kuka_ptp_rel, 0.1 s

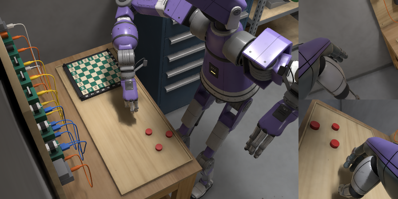R joints 55 74 -68 128 65 -39 -3, 341 -173 65, -1 2 -100, 55 83 1, 36, tips 15 21 124, 23 72 125, 6 72 125, -10 40 66. L joints 84 108 -26 124 106 -85 24, 302 384 433, 0 0 -100, -100 0 0, 96, tips 15 12 123, 21 -106 124, 4 -106 125, -13 -107 122. Torso joints 497. Base. Camera 914 570 1260, -42 -47 -77, -76 65 2

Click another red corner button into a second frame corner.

R: PTP_REL {A1 0.30, A2 -4.97, A3 0.01, A4 -0.43, A5 -3.68, A6 -3.40, A7 3.26}
